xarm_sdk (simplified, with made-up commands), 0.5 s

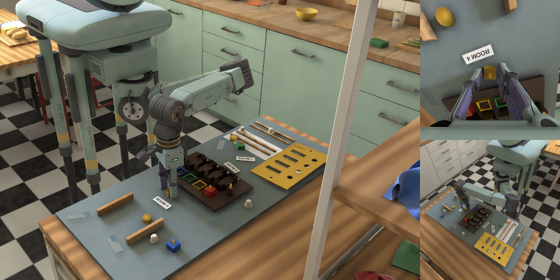R 581 -130 41, 0 0 -100, -96 28 0, 32. Base. Camera 1330 -679 770, -62 58 -53, 67 74 1
arm.set_servo_cartesian([580.7, -130.5, 40.9, -179.9, 0.1, -106.5])
arm.set_gripper_position(229)
base.move(0.0, 0.0, 0.0)

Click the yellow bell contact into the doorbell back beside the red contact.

arm.set_servo_cartesian([580.6, -130.2, 39.9, -179.9, 0.1, -106.5])
arm.set_gripper_position(94)
base.move(-0.1, 0.2, 0.0)
